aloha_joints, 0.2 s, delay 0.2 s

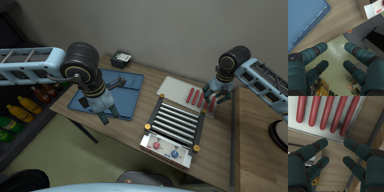R joints 54 50 -54 97 63 -105 131, 489 -290 862, -2 -13 -99, -6 -99 13, 25, tips 19 -21 131, 19 20 131, -19 21 132, -19 -21 132. L joints 100 56 -93 137 -83 89 -59, 325 151 951, 0 -1 -100, -76 -66 0, 28, tips 19 22 131, 19 -22 131, -19 -22 131, -19 22 131. Torso joints 655. Base. Camera 127 6 1345, 58 5 -81, 8 -100 0
[1.742, 0.985, -1.625, 2.394, -1.447, 1.552, -1.022, 0.25, 0.019, 0.022, 0.131, 0.019, -0.022, 0.131, -0.019, -0.022, 0.131, -0.019, 0.022, 0.131, 0.950, 0.866, -0.948, 1.694, 1.107, -1.825, 2.290, 0.23, 0.019, -0.021, 0.131, 0.019, 0.020, 0.131, -0.019, 0.021, 0.132, -0.019, -0.021, 0.132, 0.655, 0.000, 0.000, 0.000]

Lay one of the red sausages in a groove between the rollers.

[1.844, 1.358, -1.539, 2.393, -1.314, 1.728, -1.051, 0.25, 0.019, 0.022, 0.131, 0.019, -0.023, 0.131, -0.019, -0.022, 0.131, -0.019, 0.021, 0.131, 0.953, 0.820, -1.008, 1.589, 1.043, -1.774, 2.385, 0.22, 0.019, -0.021, 0.131, 0.019, 0.020, 0.131, -0.019, 0.020, 0.132, -0.019, -0.021, 0.132, 0.655, 0.000, 0.000, 0.000]
